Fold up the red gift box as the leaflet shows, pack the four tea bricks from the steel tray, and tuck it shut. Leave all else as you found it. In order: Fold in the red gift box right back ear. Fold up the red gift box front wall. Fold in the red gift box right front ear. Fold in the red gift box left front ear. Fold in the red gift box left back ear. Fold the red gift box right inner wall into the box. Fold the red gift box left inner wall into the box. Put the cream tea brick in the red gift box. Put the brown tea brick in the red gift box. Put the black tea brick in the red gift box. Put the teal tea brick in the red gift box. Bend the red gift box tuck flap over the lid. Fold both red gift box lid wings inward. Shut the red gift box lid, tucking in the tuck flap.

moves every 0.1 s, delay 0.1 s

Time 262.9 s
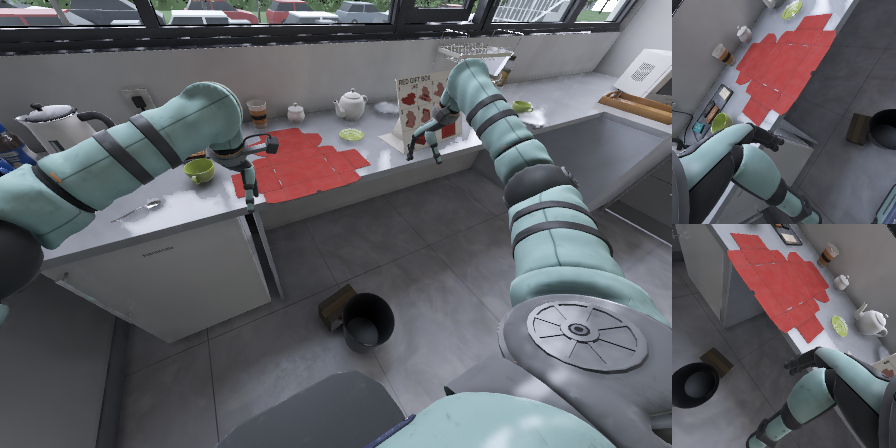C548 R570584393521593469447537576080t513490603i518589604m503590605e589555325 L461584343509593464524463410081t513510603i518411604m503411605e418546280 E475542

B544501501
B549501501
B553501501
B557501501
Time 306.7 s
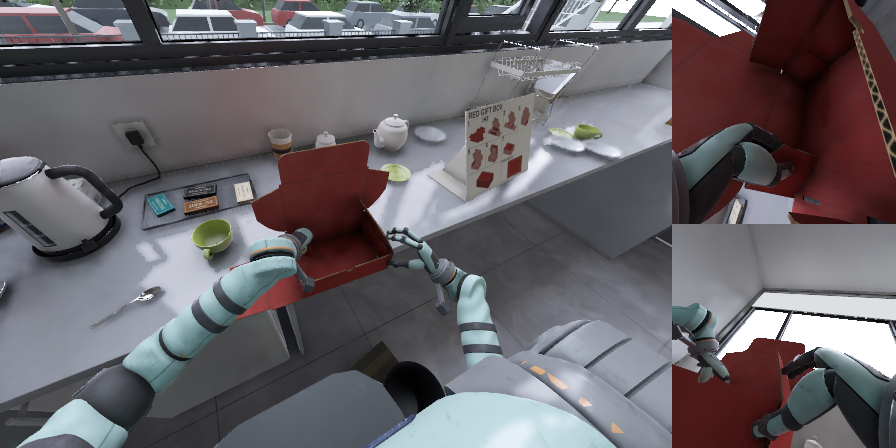C548 R542609329408528527481407532066t514500605i517578606m503581605e582621241 L487620336486595529459521411000t513458602i519449604m503448604e430603256 E475542

R493499501502481487500t499508500i501495500m500498500
R493500501502480485500t499509500i501495500m500497500
R492502501502484482500t499510500i501494500m500496500
R492503500503490479500t498508500
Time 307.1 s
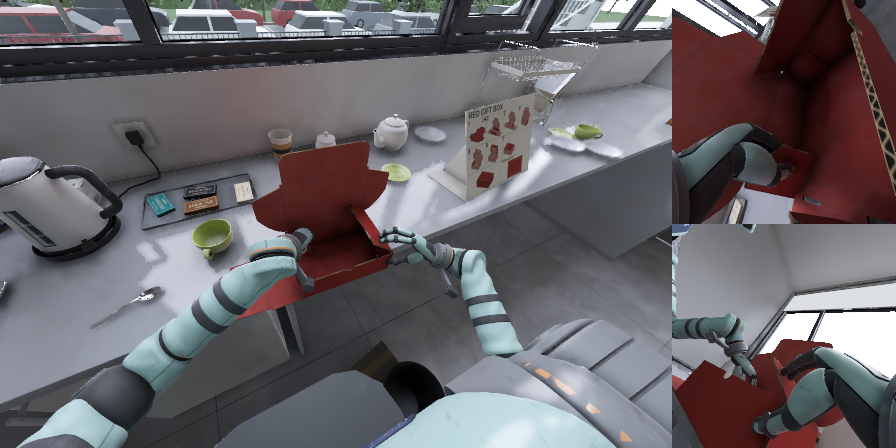C548 R539610329412548504454414521059t516505605i517574606m503578605e595616254 L487620336486595529459521411000t513458602i519449604m503448604e429603255 E475542

R491505498504496476500t497504500i501497500
R491507497505500474500t497503500i501497500m500498500
R492510498504502473500t497503499i500497499m500497500
R494512500503503476500
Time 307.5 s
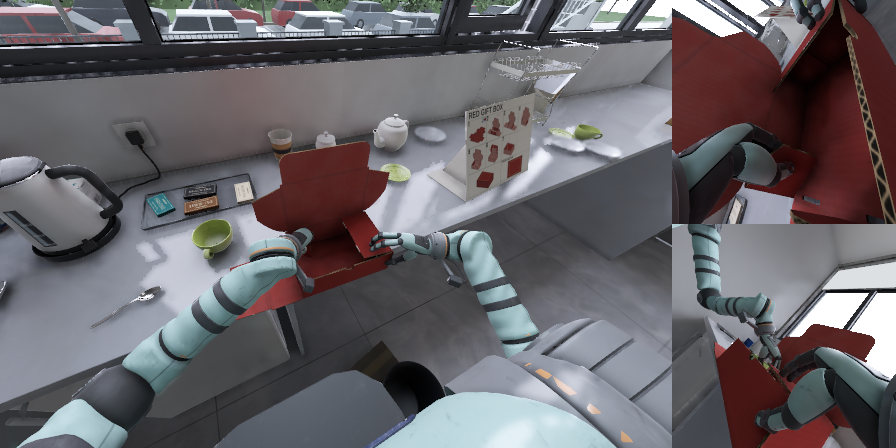C548 R537615329437577505424437516051t515509605i518571606m503575605e603611258 L487620336486595529459521411000t513458602i519449604m503448604e430603256 E475542

R497508500502502486500t498504499i500496500m500496500
Rt497505500i500495500m500495500
R500500500500500499500i500495500m500495500
Rt497502500
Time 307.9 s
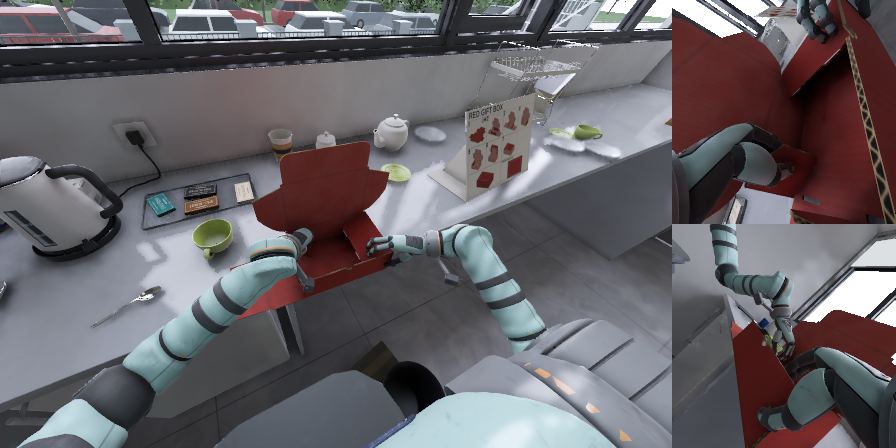C548 R537617329447585508417447517045t516512605i517568605m503572605e605609259 L487620336486595529459521411000t513458602i519449604m503448604e430603256 E475542

R499499499t497500500i500498500
Rt497499500i500499500
R500499499499499500500m500498500 L500500499500501500500t509482490m501506498
R502498498495499499500t497496500i500503500m500501500 L500501499
R505497497490499498500t498491500i500509500m500505500 L501501499500502500500
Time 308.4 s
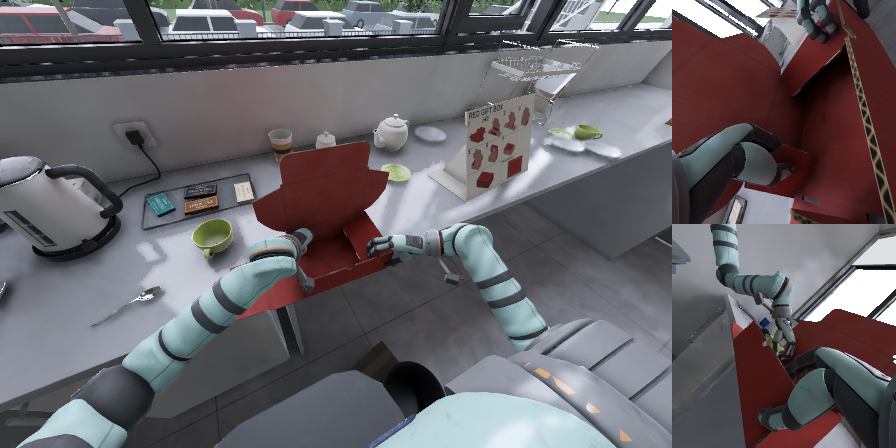C548 R537617329448585504416448518046t514511605i517567605m503572605e607608260 L487620336487595529458521412000t514458602i519449604m504448604e430603256 E475542

R507497496488499498500t499488500i500512500m500507500 L501502499
R506496496489498497500m500506500 L501502499500502500500
R505496498494496495500m500503500e508489514 L500503499500503500500
R504497500500492493500e505490516
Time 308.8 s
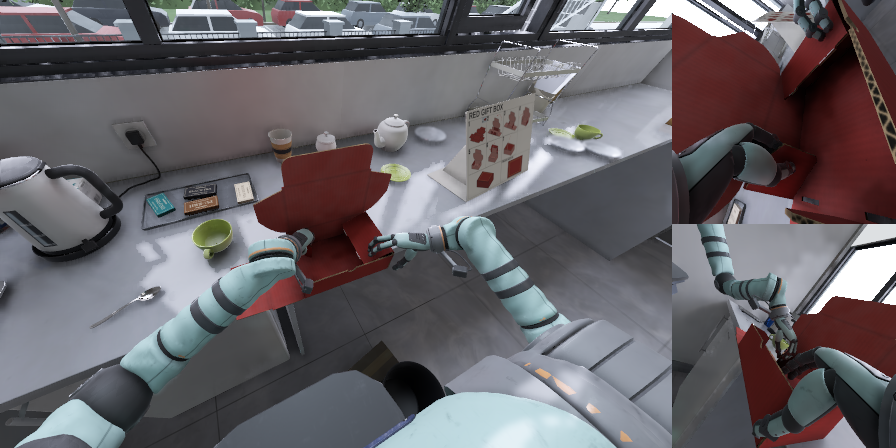C548 R540616327453588490413456522068t513500605i517579605m503582605e612602265 L487621336488595530455522413000t514458602i519449604m504448604e428602256 E475542

R502497503507487491500 L500503499499502500500
R500497506514484490500m500498500 L500504500499502500500
R497497510517483492500m500497500 L500504500499502500500
R494497515518483493500t500502500i500497500m501500500 L500504499
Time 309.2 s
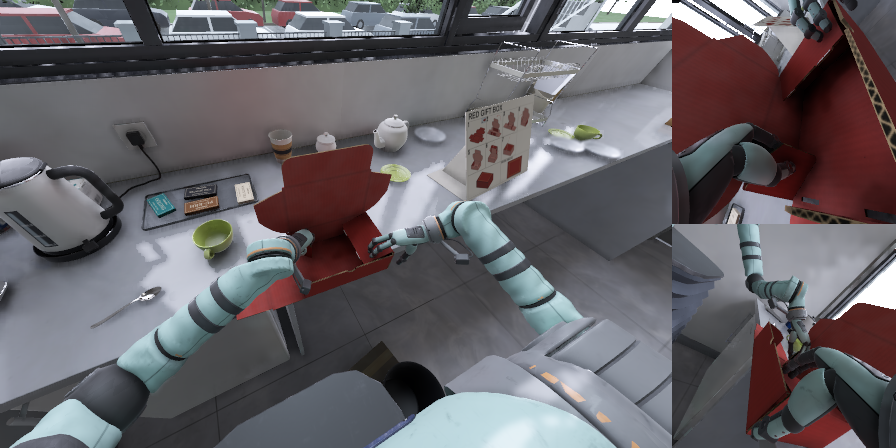C548 R541616331467594498406467494069t513499605i517580605m503582605e612599275 L487621337488595530453521414000t514458602i519449604m504449604e428602256 E475542

R491497520519484496500t500504500i500499500m500501500
R488498523519486498500
R485498525516491499500t500503500
R485498524514495498500t499503499e480508519
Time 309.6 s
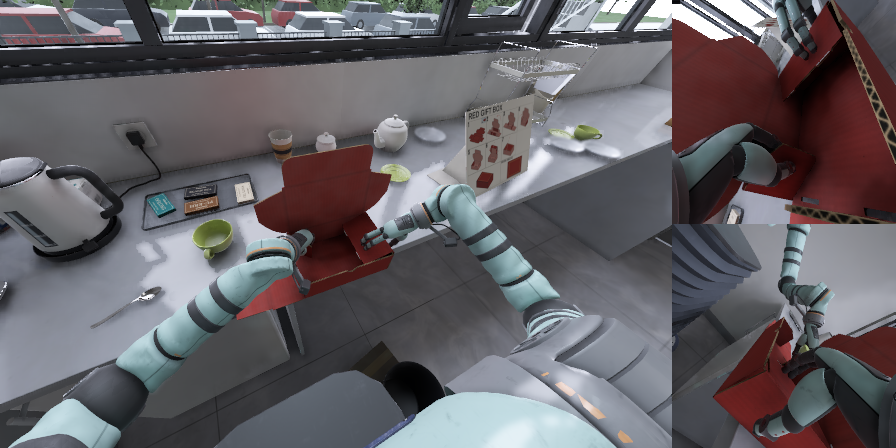C548 R536615341469594517409476467065t513503605i518580605m504583605e606599286 L487621337489595530453521414000t514458602i519449604m504449604e428602256 E475542

R486500521512497495500t499503499
R488503518510499492500t500506500
R490505514509500490500t500505500
R493506510507501490500t500506500
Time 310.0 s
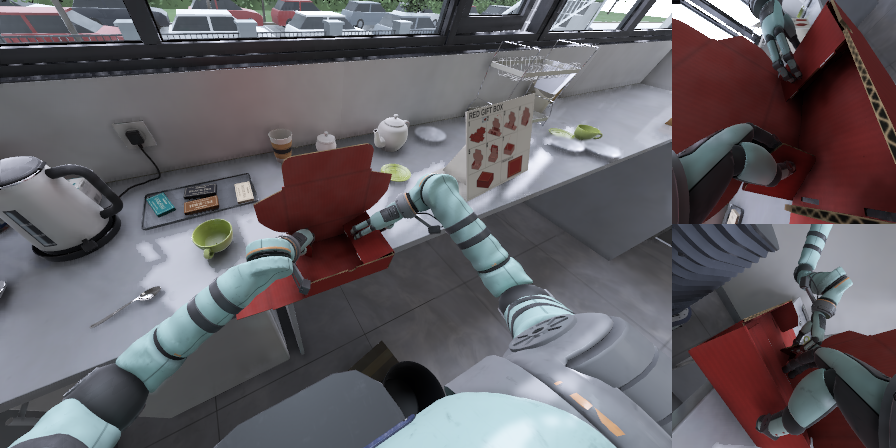C548 R531616350479593531408492461061t513508604i518580605m503583605e600600293 L487621336489595530453521414000t514459602i519449604m504449604e428602256 E475542

R498507506505501492500
R501508502503500495500t500507500
R503507501501500497500t500500501i500498500m500499500
R503506501501500498500t500505500i500494501m500497500
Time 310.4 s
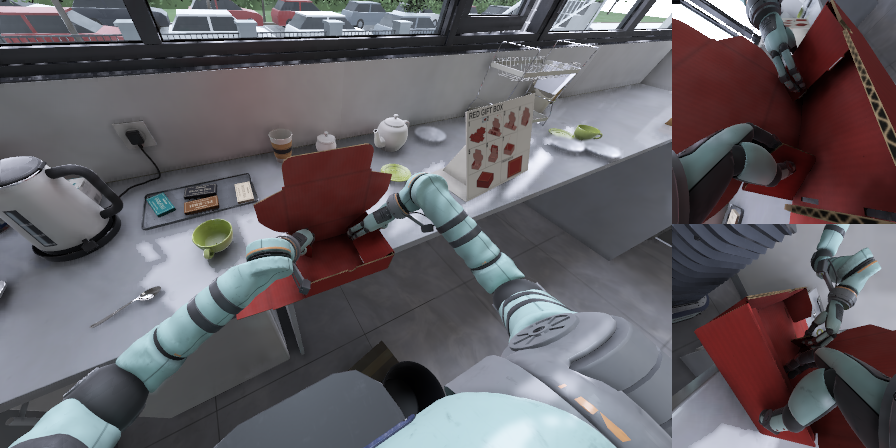C548 R531620352487593535408501461055t513513604i517580605m503583605e599600294 L487621336489595530453521414000t514459602i519449604m504449604e428602256 E475542

R503505501
R503503501t500505499i500494501m500497500
R503502501t500504499i500494500m500497500
R503500501499501501500i500494500m500497500
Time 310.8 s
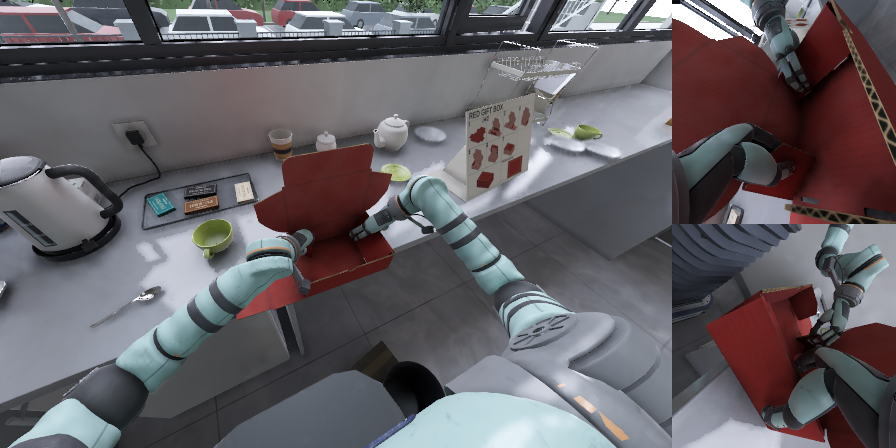C548 R532622353487593536408502461048t513517604i517576606m504579605e599600293 L487621336489595530453522414000t514459602i519449604m504449604e428602256 E475542

R503498501499501502500t500503500m500497500
R503497500499500502500t500503500i500494500m500497500
R503497500499500502500
R504496501500500502500t500502500i500494500m500498500
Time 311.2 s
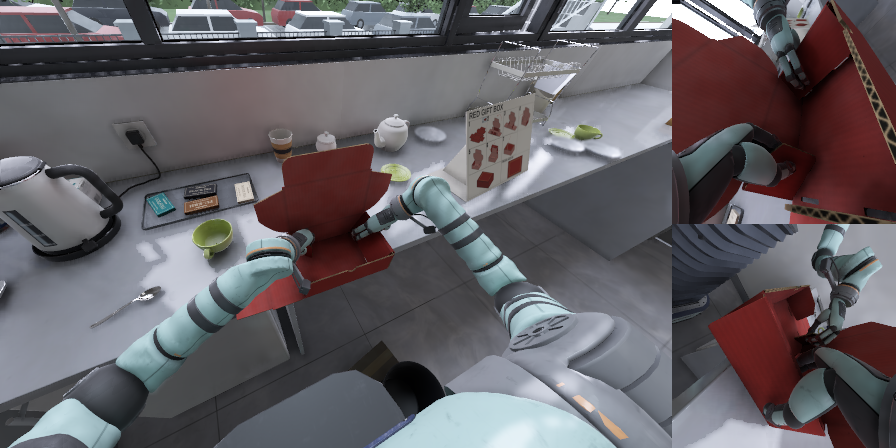C548 R533621353484593534408498462042t513520604i517574605m504576605e599600292 L487621336489595530453522414000t515459602i519449604m504449604e428602256 E475542

R503496501500500502500t500502500i500493500m500498500
R503496501499500501500t500502500m500498500
R502496500t500502500i500493500m500498500
R501495500t500502500m500498500 Lm500504499
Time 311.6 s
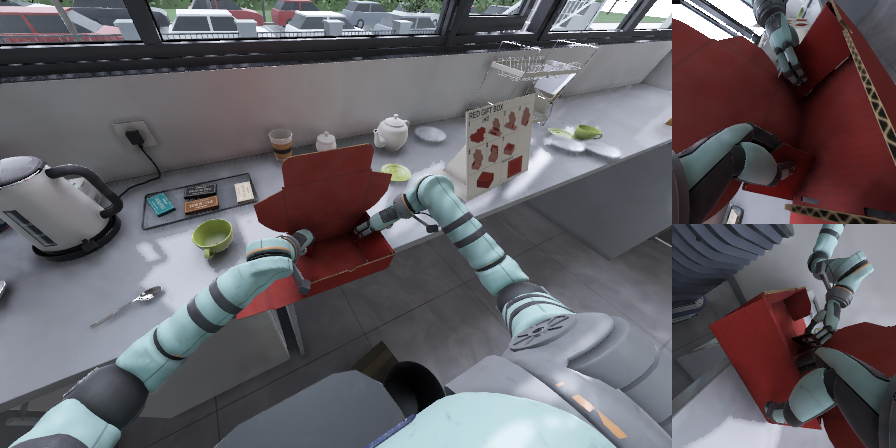C548 R534620353483593533408496462038t513522604i517572605m504574605e600600292 L487621336489595530453522414000t515459602i519449604m504449604e428602256 E475542

R500495500t500502500i500493500m500498500
R500495500t500502500m500498500
R501495499t500502500i500494500m500498500
R501495499t500502500i500494500m500498500
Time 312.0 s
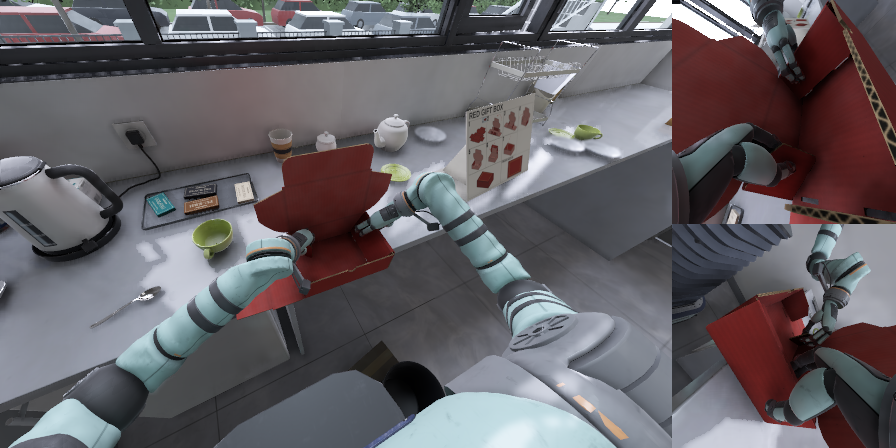C548 R534618353483593533408496462034t513524604i517570606m504572605e601599293 L487621336489595530453522414000t515459602i519449604m504449604e428602256 E475542

R501496500t500502499i500494499m500498500
Rt500502499i500494499m500498500
Ri500494500m500498500
Rt500501500i500494500
Rt500501500
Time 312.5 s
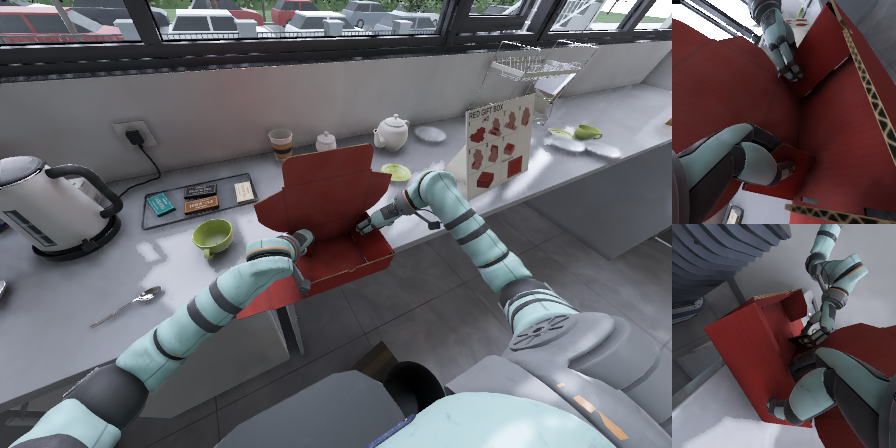C548 R534617353483593533408496462029t513527603i518568606m504569605e601598293 L487621336489595530453522414000t515459602i519449604m504449604e428602256 E475542

hold
Rt500501500i500494499m500499500
hold
Rt500501500
R500498499i500494500
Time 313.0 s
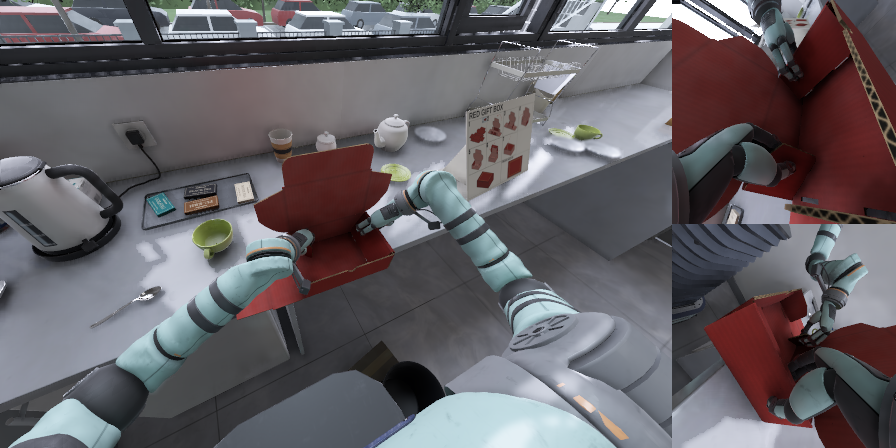C548 R534617353483593533408496462027t513528603i518568605m504568605e601598293 L487621336489595530453522414000t515459602i519449604m504449604e428602256 E475542

R500497499
R500497500
R501497500t500501500m500499500
hold
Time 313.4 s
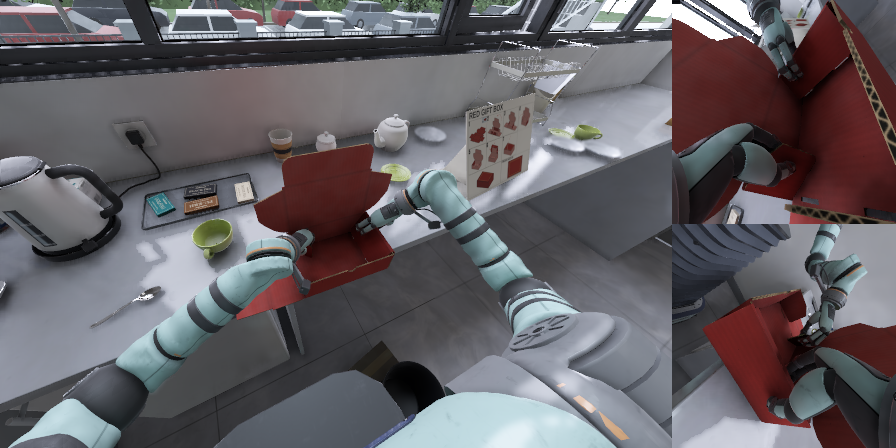C548 R534617353483593533408497462027t513528603i518567606m504568605e601598294 L487621336489595530453522414000t515459602i519449604m504449604e428602256 E475542

Ri500494499
Rt500501500
hold
Rm500499500
R500498499t500502500
R500497499
R500497500e497502500
R500497500t500504499i500493500m500499500
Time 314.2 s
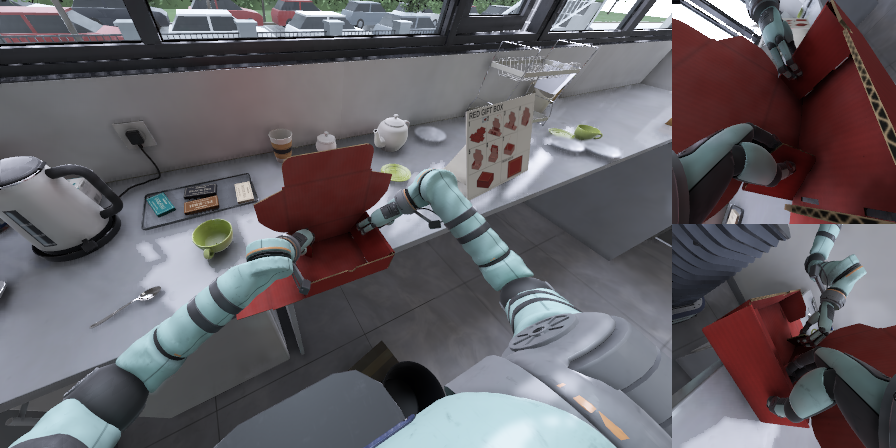C548 R534616353483593533408497462025t513528604i518566605m504566605e601598294 L487621336489595530453521414000t515459602i519449604m504449604e428602256 E475542

Rm500498499 Lt507481489i498519491
Rt500506498i500492499
Rt500507498i500491499m500498500 Li499518492
Rt500508497i499491498m500498500 Lt507482490i503514495m501505498
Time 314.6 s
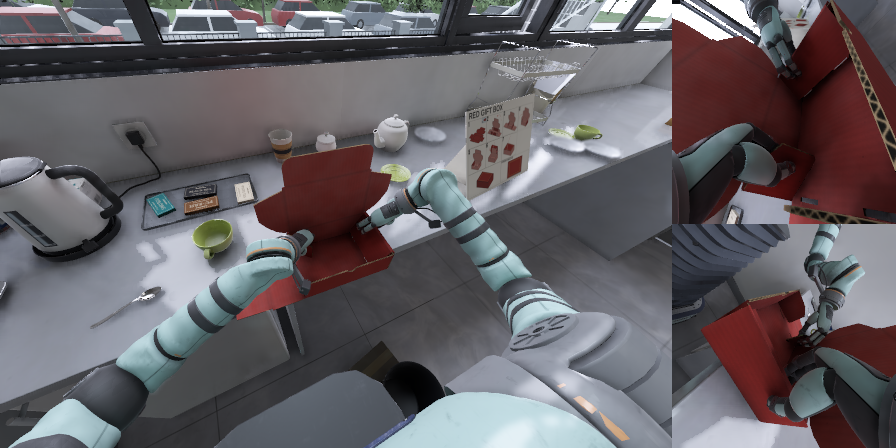C548 R534616353483593533408496462023t513529603i518564606m504565604e600598294 L488621336489595530453521414000t514458602i513449604m504448604e428602256 E475542

R500498499t500508497i499490498m500498500
Rt500509497i499490498m500498500 Li502516493
hold
Lt506483491i501518492m500505498
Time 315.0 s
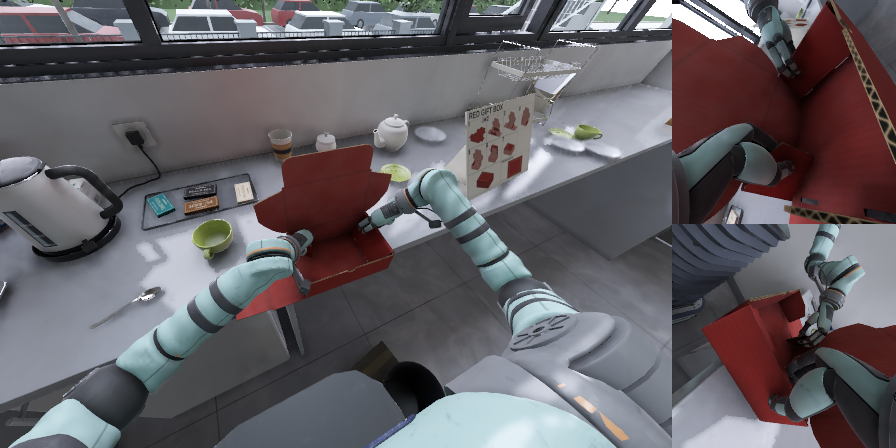C548 R534616353483593533408496462019t513530603i517562605m504563605e600598293 L487621336489595530453521414000t515458602i517448604m505448604e428602255 E475542

Rt501509497m500499500
Rt501510497
Rm500499500
hold
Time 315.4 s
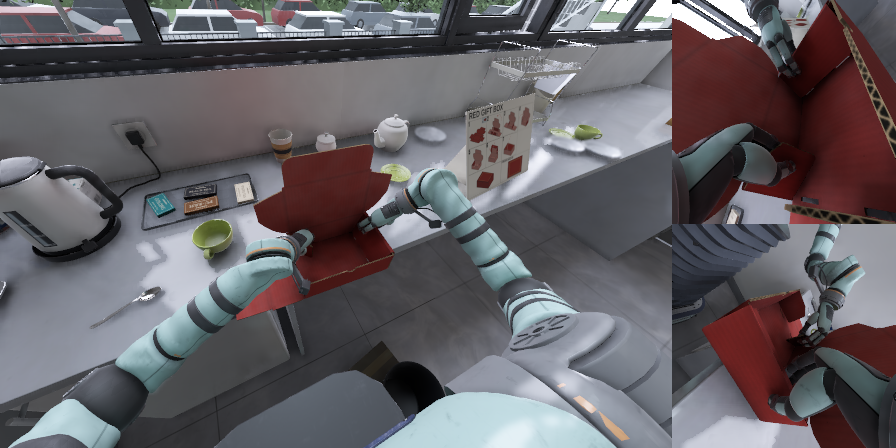C548 R534616353483593533408496462018t513531603i517561605m504561605e600598293 L487621336489595530453521414000t515458602i518448604m505448604e428602255 E475542

R500499499t500510497i500491499m500499500
R500501499t501513495i500489498m500498499
R500502498t500510497i500492499m500499500
R500503498t501511496i500492498
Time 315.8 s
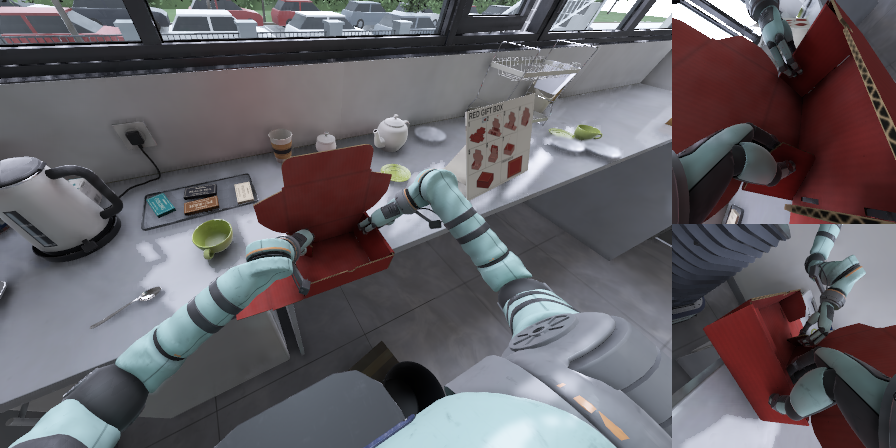C548 R535617353483593533408496462015t512532603i517559605m504560604e600599293 L487621336489595530453521414000t515458602i518448604m505448604e428602256 E475542

R500504498t502514495i500491498m500499500
R500505498500500500500t503516493i500489497m500497499
R500506499t504519491i500487496
R500507499t505521490i500485496m500496499
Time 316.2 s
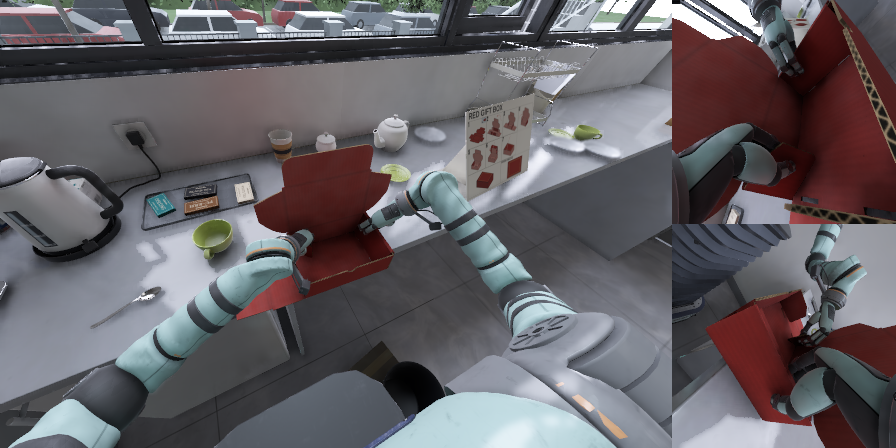C548 R535617353482592534408496462013t511533602i517559605m504559604e600599293 L487621336489595530453521414000t515458602i518448604m505448604e428602256 E475542

Rt506522489i500483495m500496499
R499505499t505521490 Lt504483491i499518492
R499504499
hold
R499503498
R499502498
R499501499
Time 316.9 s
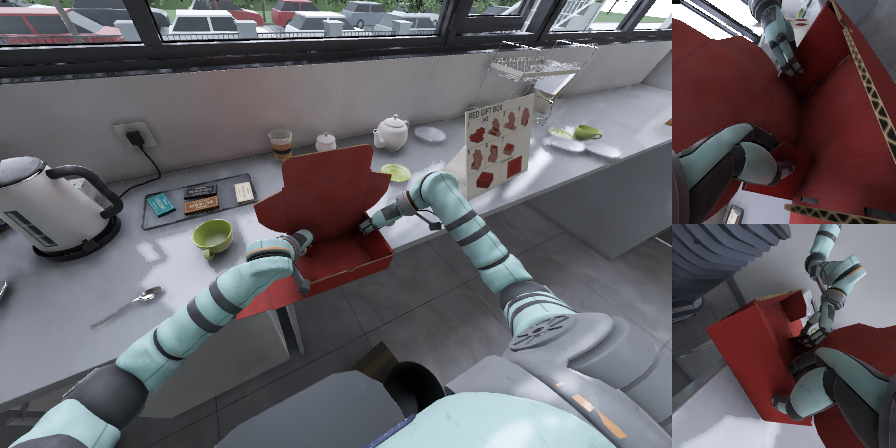C548 R535617353482593534408496462013t511533603i517559605m504559604e600599293 L487621336489595530453521414000t515458602i518448604m505448604e428602256 E475542

R499500499
hold
R499500498500500500500
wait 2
R500499498
R500498498
R499497498
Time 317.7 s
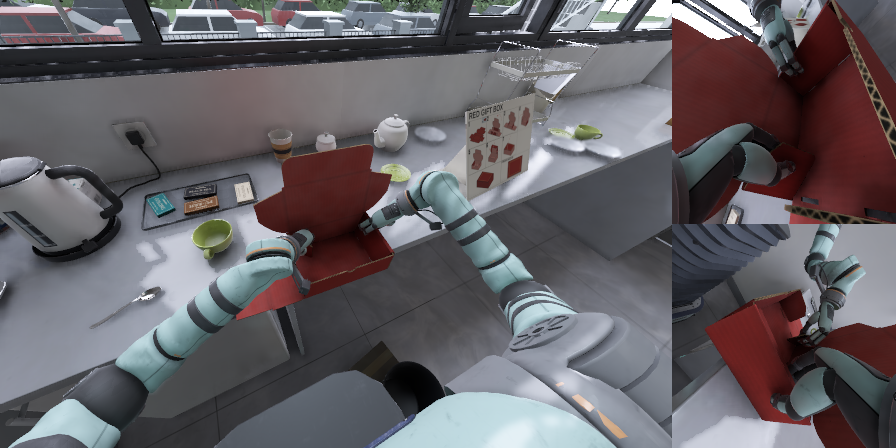C548 R535617353482593533407496462012t512533603i518559605m504558604e601599292 L487621336489595530453521414000t515458602i518448604m505448604e428602255 E475542

R499496498
R499495498t503523488i499481494m500495498
R499495499
R499496499
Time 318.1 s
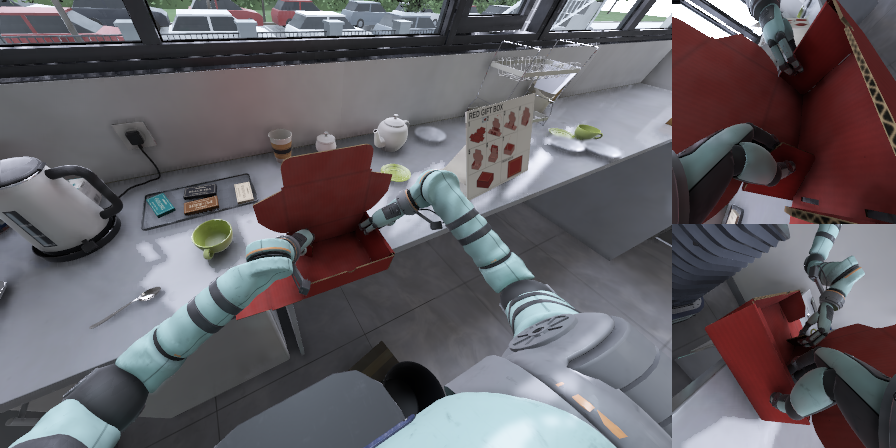C548 R535616353482593533408496462012t513533603i518559605m504558604e601598293 L487621336489595530453521414000t515458602i518448604m505448604e427602255 E475542

hold
R500497499
hold
hold
hold
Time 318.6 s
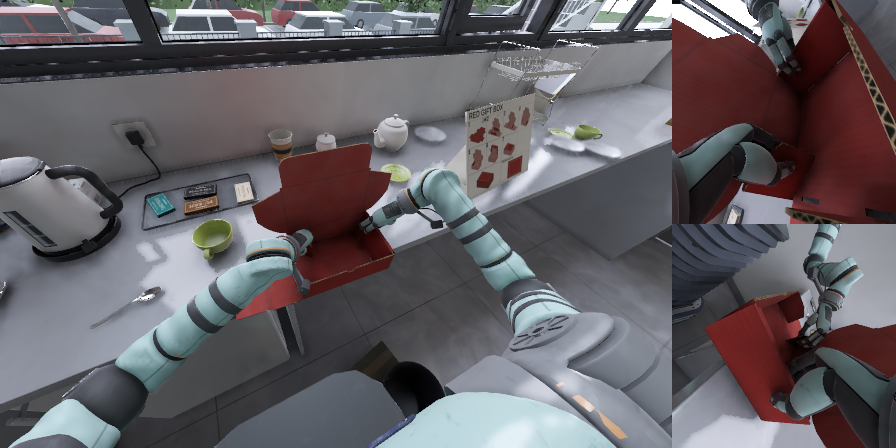C548 R535615353482593533408496462012t512534603i517559605m504558604e601598293 L487621336489595530453522414000t515458602i518448604m505448604e428602255 E475542

R500498499499500502500
R502498500498500504500
R502499500498500505500
R502499500498500505500t502522489m500495499
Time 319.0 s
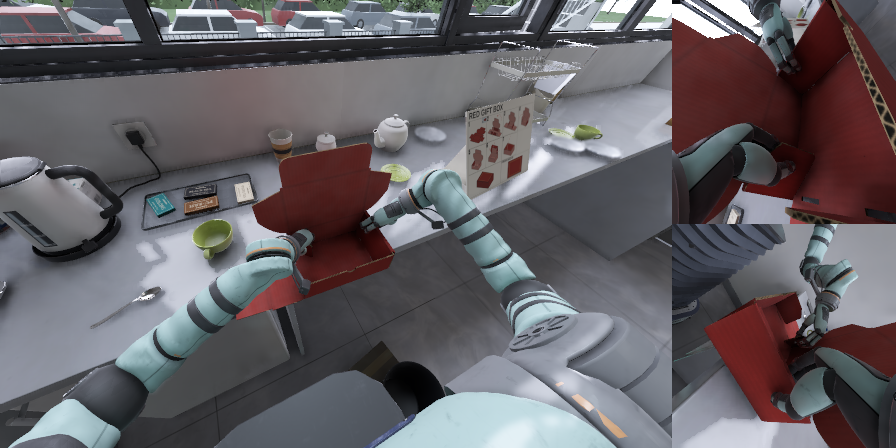C548 R535616353478592531408490462011t512534602i517559605m504558604e601599292 L487621336489595530453522414000t515458602i518448604m505448604e428602256 E475542

R503498499498501505500
R503498499498501505500
R503499500498500506500
R503499500498500505500t503520490i500480493m500493497
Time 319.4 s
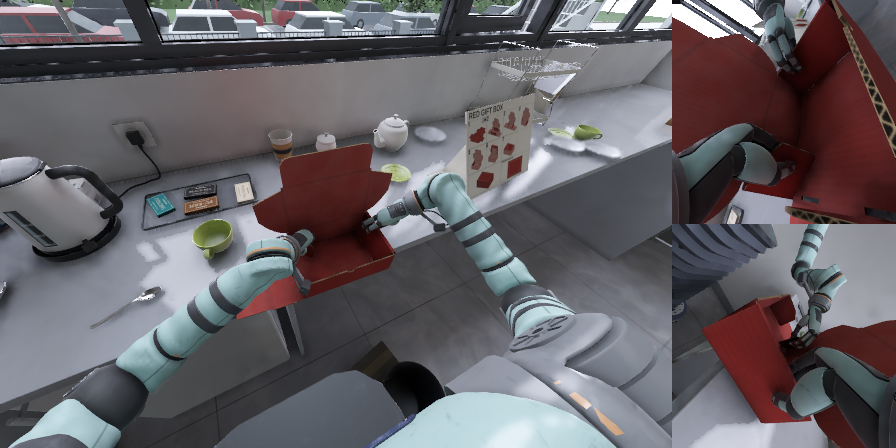C548 R536616353470591528409481463011t511536602i517559605m504560605e601600290 L488621336489595530453522414000t515458602i518448604m505448604e428602256 E475542

R501498500499500503500 Lt503484491
hold
hold
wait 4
R500500498
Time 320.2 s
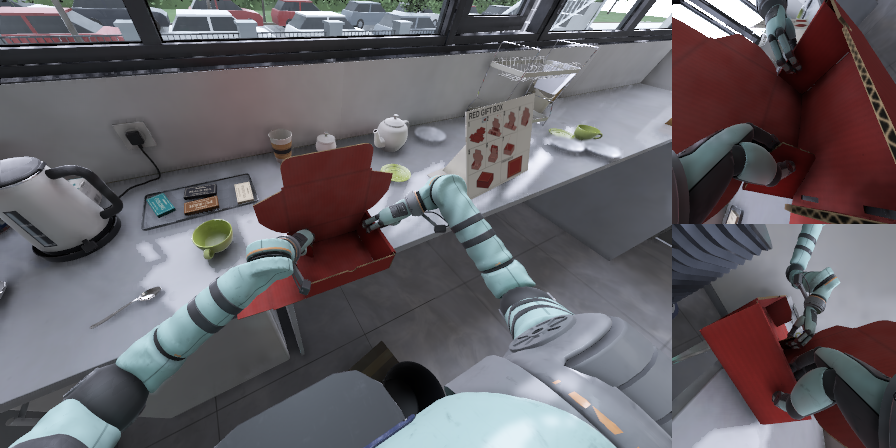C548 R536616353468591528409479464011t511536602i519559605m504560604e601601290 L488621336489595530453522414000t515458602i518448604m505448604e428602256 E475542

R500501498t502515493i498484495m500494498
R499500499t501505498i499495499m500498500
R499499499t500499500i500501500m500501500
Ri501502500m500502500
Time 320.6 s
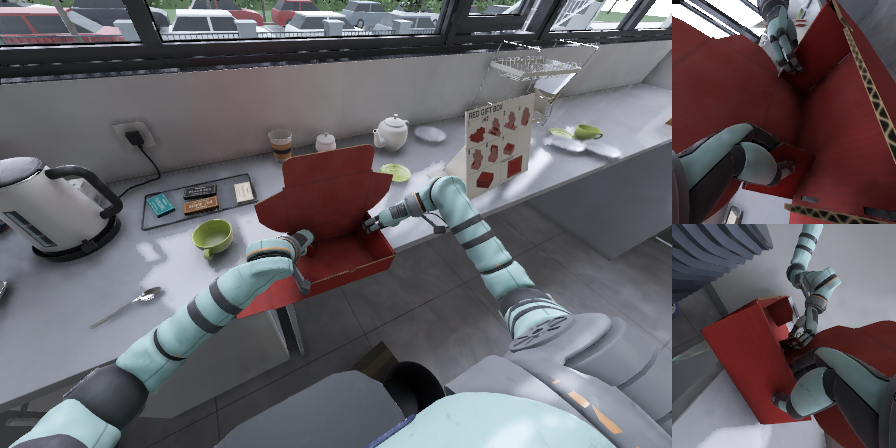C548 R536617353468591528409479464012t511534602i518559605m504560605e600601290 L487621336489595530453521414000t515458602i518448604m505448604e427602255 E475542

Rt500499500i501502500m500503500
Rt500499500i501502500m500502500
Rt500498500i500502500m500503500
Rt500499499i500501500
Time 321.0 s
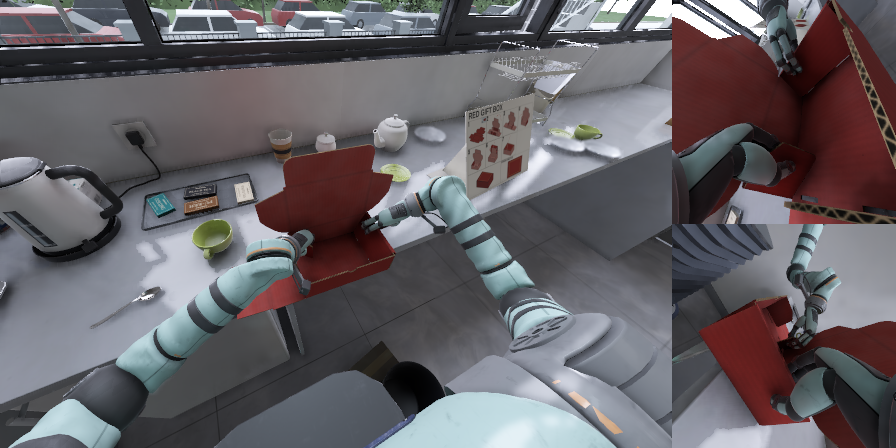C548 R536617353468590528409478464019t511532603i519564606m503563605e601601290 L487621336489595530453521414000t515458602i518448604m505448604e427602256 E475542

Rt500499499
hold
R499500499501500498500m500499500
R497503498503500492500m500497499
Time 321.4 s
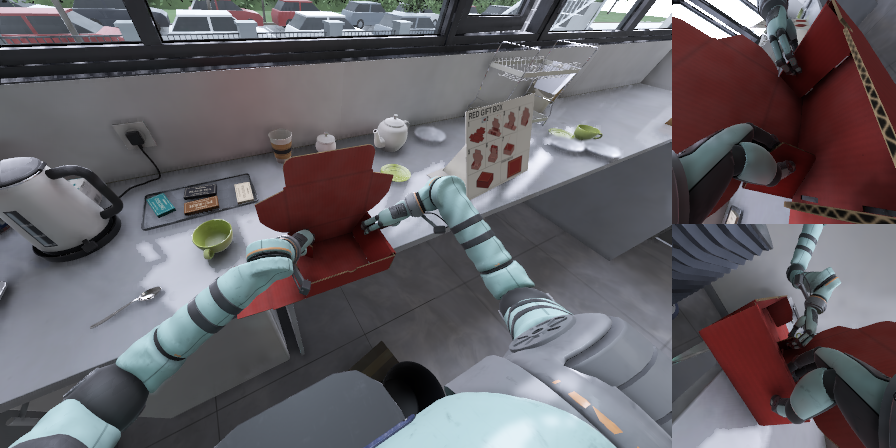C548 R536617353468591528409479464022t511531602i519566606m503565605e601601290 L487621336489595530453521414000t515458602i518448604m505448604e427602256 E475542

R494506497506500485500i501498499e498498505
R493507496506500484500t500501500m500497500e497499505 Lt502485492m499506497
R494508497505500487500t502493502i499498499m500501501
R494509497505500488500t503500501i499497500
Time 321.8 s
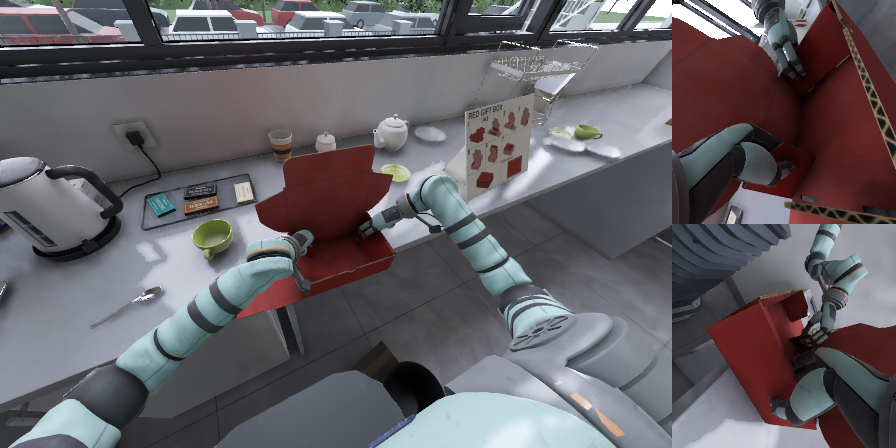C548 R535620352486593535407500463024t510527603i519565605m503563604e600600292 L487621336489595530453521414000t515458602i518448604m504448604e427602256 E475542

R494509497504500489500t503508498i498494500m500499500
R496505498503500494500t503520493i499488499m500494499
R499501499501500498500t504529488i499484497m500491498
Rt504529487i500487497
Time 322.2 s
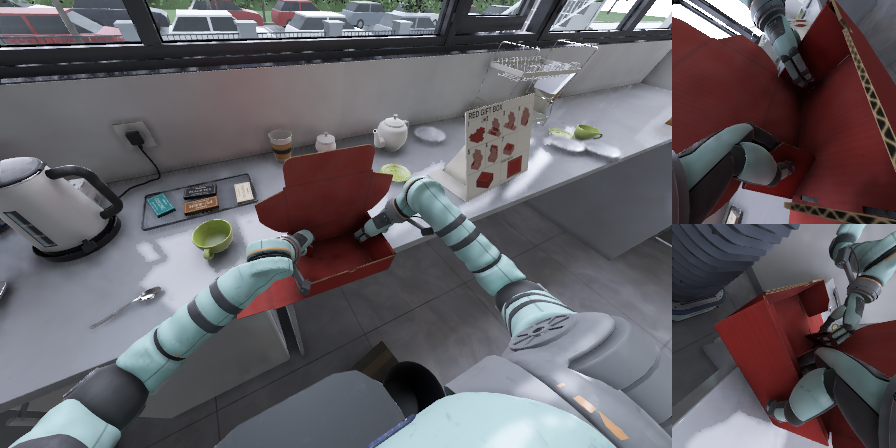C548 R534623352498592540408514464023t512525604i517561605m503561604e599600293 L487621336489595530453521414000t514458602i518448604m504448604e427602256 E475542

Rt504529487i500486496m500494498
R499499499499500502500
R499499499499500504500
R499498499498499504500
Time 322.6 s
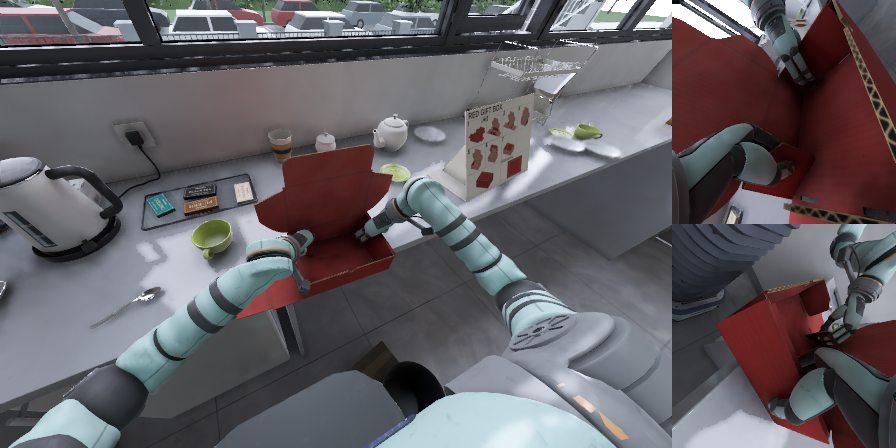C548 R534623352496592539408512464019t512528603i518560605m503559604e599600292 L487621336489595530453521414000t514458602i518448604m504448604e427602256 E475542

R499498499498499504500
R498497499499500504500t503525488
R498497499499500504500
R499497499498500504500
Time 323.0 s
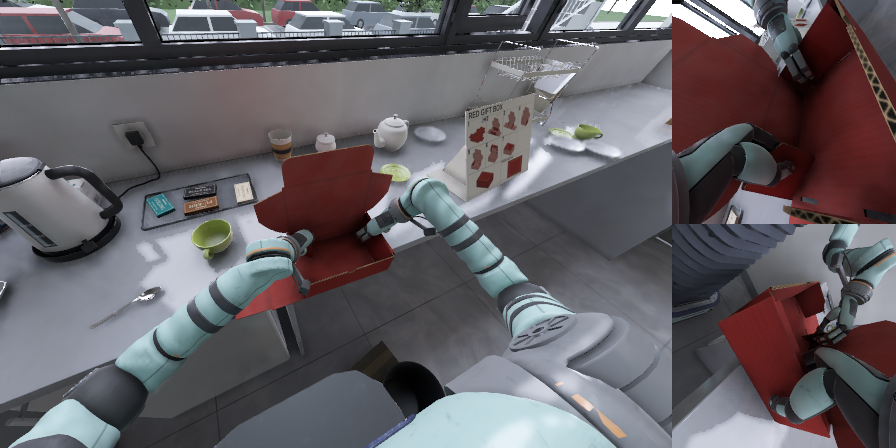C548 R534623352491592537407506463016t512530602i518560605m503558604e599600291 L487621336489595530453521414000t514458602i518448604m504448604e427602255 E475542

R499496499498500504500i499487497
R499496499498500505500
R499497499498500505500t502522490
R499497499499500504500
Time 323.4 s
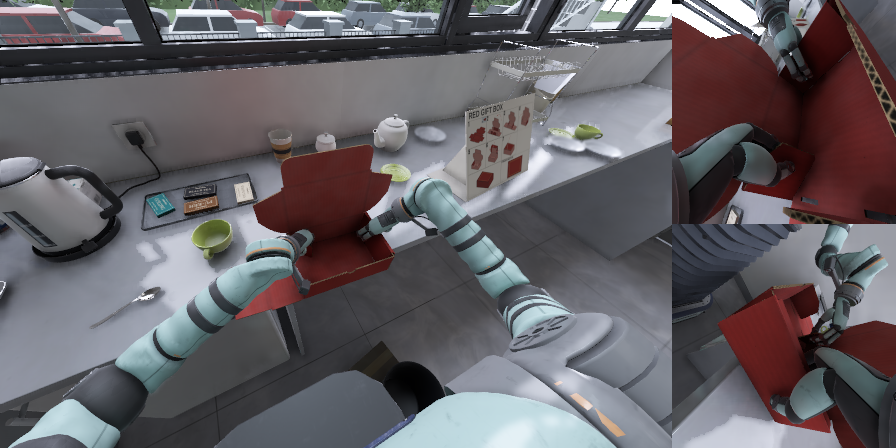C548 R535622352486593534407500463014t512532602i518559605m503558604e600601291 L487621336489595530453521414000t514458602i518448604m504448604e427602255 E475542

R499496499499500504500
R499496499498500505500
R499496500498500505500
R499496500499500504500
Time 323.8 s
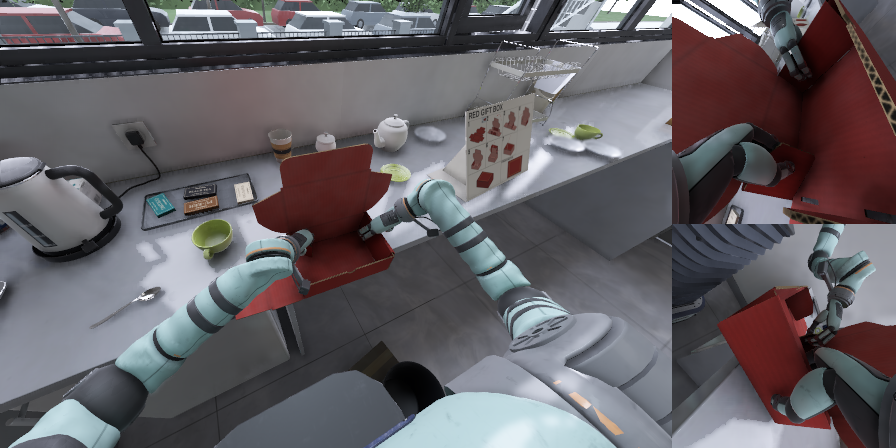C548 R535622352481593532407494463013t511532602i518559605m503559604e600601290 L487621336489595530453521414000t514458602i518448604m504448604e427602255 E475542

R499496499499500504500
R500496499498500505500
R500496499498500505500m501494498
Rt503522490i500485496m501491498
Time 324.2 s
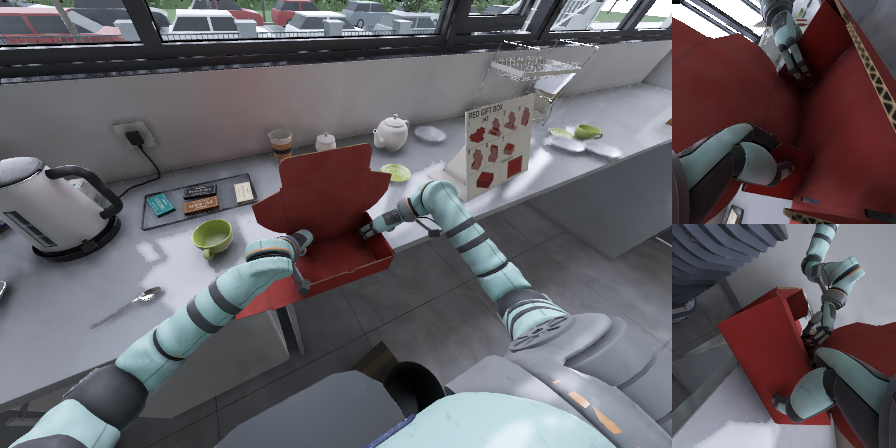C548 R535622352476592530408488463011t511534601i518558605m503559604e600602289 L487621336489595530453521414000t514458602i518448604m504448604e427602255 E475542

hold
hold
R498497499
hold
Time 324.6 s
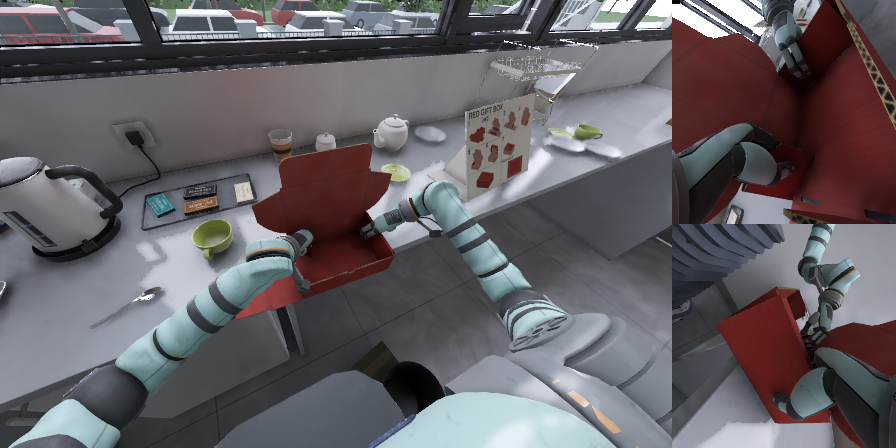C548 R535622352475592530408487464008t511535602i518556605m504557605e600602289 L487621336489595530453521414000t514458602i518448604m504448604e427602255 E475542

hold
Rt503521489i499490496
Ri499491497
R498497499502500502500
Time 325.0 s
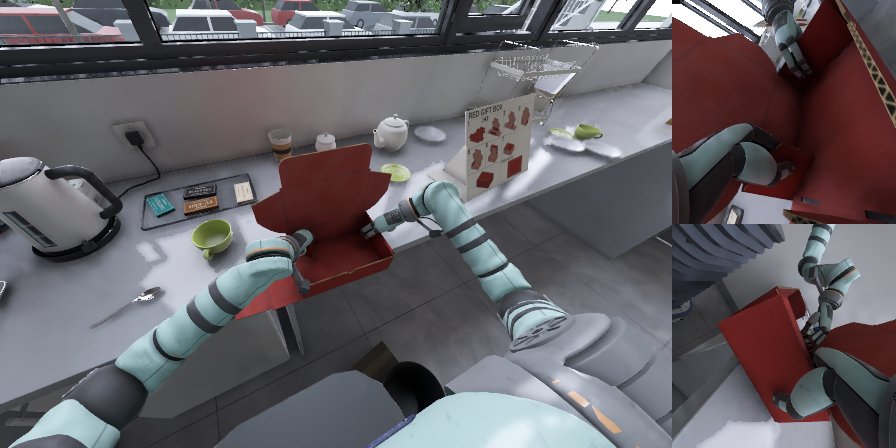C548 R535622352475592530408487464005t511536602i518553604m504554604e600602289 L487621336489595530453521414000t514458602i518448604m504448604e427602255 E475542

R498497498504500503500i499492497
R498497498505501504500t503521489i499490497m500492497
R498497498506501504500t503522489e494511489
R499497498506501504500
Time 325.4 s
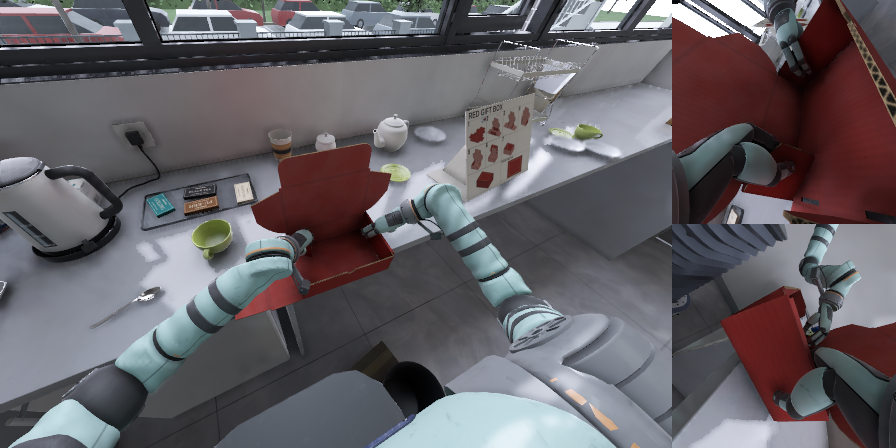C548 R535622352472589536408485464004t511537601i518553604m504554604e599605285 L487621336489595530453521414000t514458602i518448604m504448604e427602255 E475542

R499498499506501504500
R499498499506501504500i500489496
R499497498506501504500t503522488
R500498498506501504500
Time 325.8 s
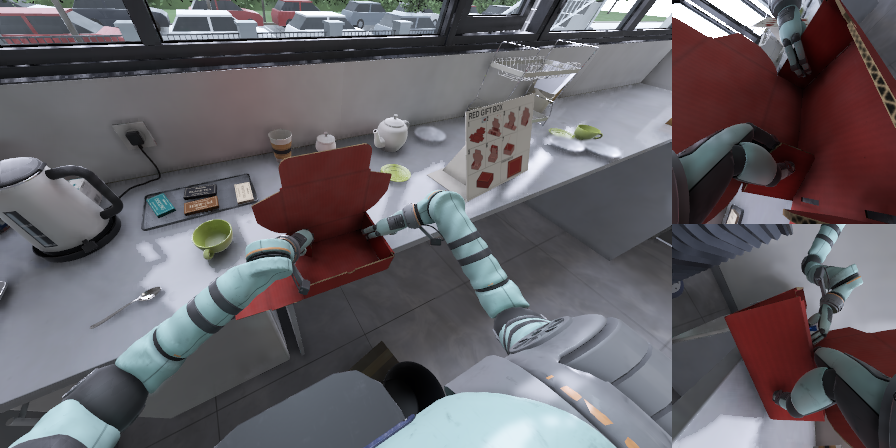C548 R536622353468584543408484464004t512537602i518553605m504554605e597608281 L487621336489595530453521414000t514458602i518448604m504448604e427602255 E475542

R500498499506501504500
R500497499505501504500i499490496
hold
R499497499503500501500
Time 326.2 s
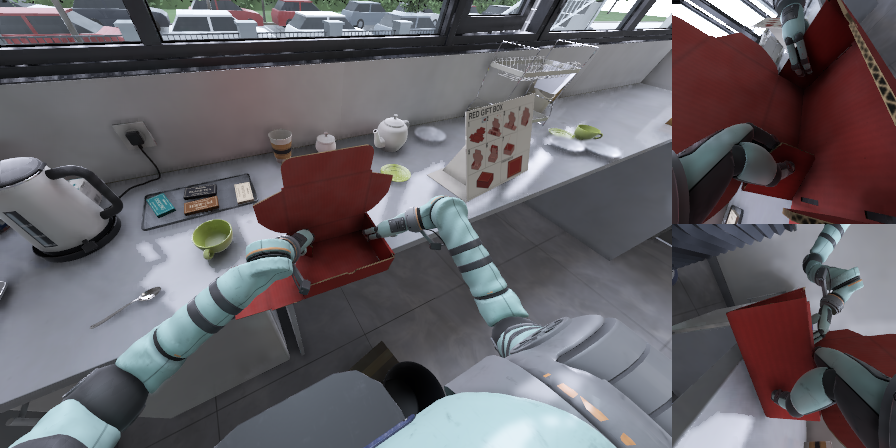C548 R536622353466581548408482464004t513537602i519552605m504554605e597610278 L487621336489595530453522414000t514458602i518448604m504448604e427602256 E475542

hold
hold
R498497501504499500500t500522487i498491497 L499503500
R497497503506498499500t500521488i498492497 L499501501500499500500t502486493m501505498
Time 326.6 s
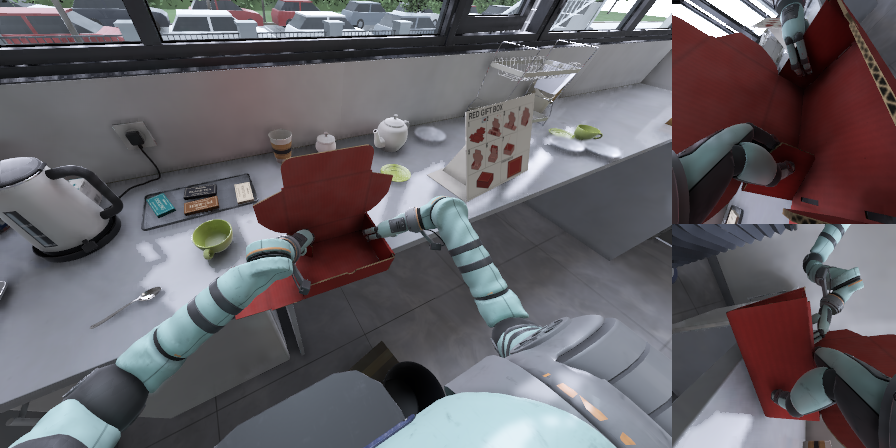C548 R536622353467581548408483464004t513537602i519553604m504554605e596610279 L487621336489595530453521414000t514458602i518448604m504448604e427602256 E475542

R496498504507498498500 L498501501t501487493m501504498
R496498504508498497500t499519490i499492498 L498501501499499501500t501487494i499517493
R496498504507498497500t499518490 L499500501499498501500t501488494m500502499
R496499503507498497500 L499500501i499516493
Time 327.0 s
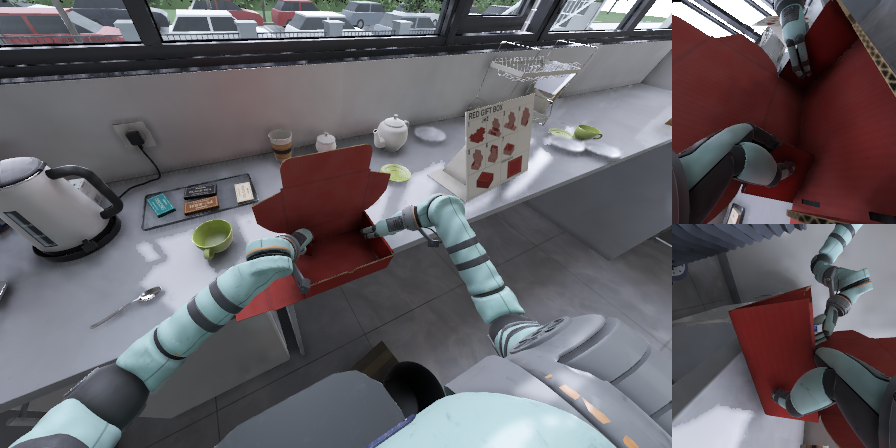C548 R535621355468579552409490460004t513538602i519554605m504555605e595610281 L487620337488595530455521413000t514459602i518449604m505449603e428602256 E475542

R497501502506499498500t499516491m499491496 L499500501500499500500
R497503502505500498500t499517491i499489497m499490496
R498506501
R498509501
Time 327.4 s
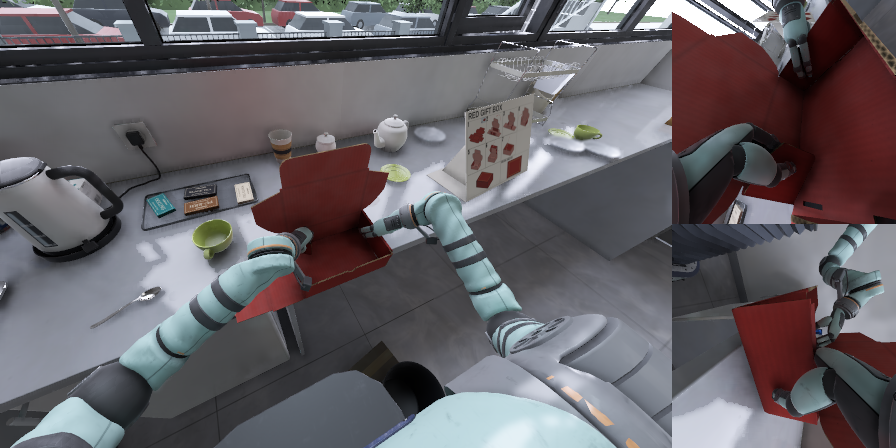C548 R534622356470578555410495457004t513538602i519554605m503555605e595610282 L486620338487595530456521413000t515459602i518449604m505449603e428602257 E475542

R499511502
R500512501t503518492i498487495m500495498
R500515502
R500517502
